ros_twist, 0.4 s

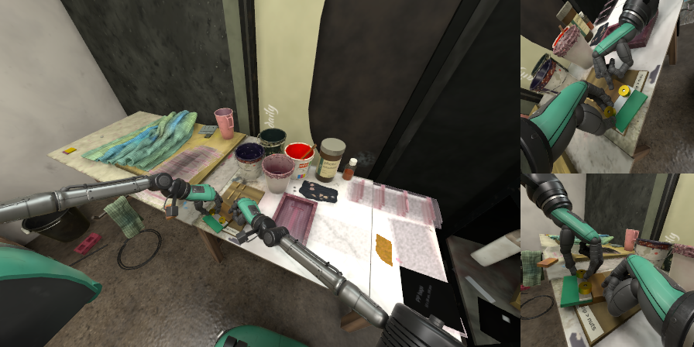R 470 261 33, 7 72 -69, 76 41 51, 0, tips 21 44 80, 17 51 125, 6 44 75, -10 40 66, -22 38 60. L 451 331 42, 1 0 -100, -66 75 -1, 16, tips 16 -31 124, 24 -63 125, 6 -63 125, -10 -41 57, -22 -41 52. Base. Camera 139 25 596, 69 23 -69, 29 -96 -4

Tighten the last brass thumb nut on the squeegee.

right_twist: {linear: {x: 0.000, y: 0.000, z: 0.000}, angular: {x: 0.00, y: 0.00, z: 0.00}}
right_gripper: {position: 0.000}
right_thumb: {thumb_x: 0.000, thumb_y: 0.000, thumb_z: 0.000}
right_index: {index_x: 0.000, index_y: 0.000, index_z: 0.000}
right_middle: {middle_x: 0.000, middle_y: 0.000, middle_z: 0.000}
right_ring: {ring_x: 0.000, ring_y: 0.000, ring_z: 0.000}
right_little: {little_x: 0.000, little_y: 0.000, little_z: 0.000}
left_twist: {linear: {x: 0.003, y: -0.001, z: 0.002}, angular: {x: 0.01, y: -0.01, z: -0.72}}
left_gripper: {position: 0.002}
left_thumb: {thumb_x: 0.000, thumb_y: 0.000, thumb_z: 0.000}
left_index: {index_x: 0.000, index_y: 0.000, index_z: 0.000}
left_middle: {middle_x: 0.000, middle_y: 0.000, middle_z: 0.000}
left_ring: {ring_x: 0.000, ring_y: -0.004, ring_z: -0.001}
left_little: {little_x: 0.000, little_y: 0.000, little_z: 0.000}
cmd_vel: {linear: {x: 0.000, y: 0.000}, angular: {z: 0.000}}
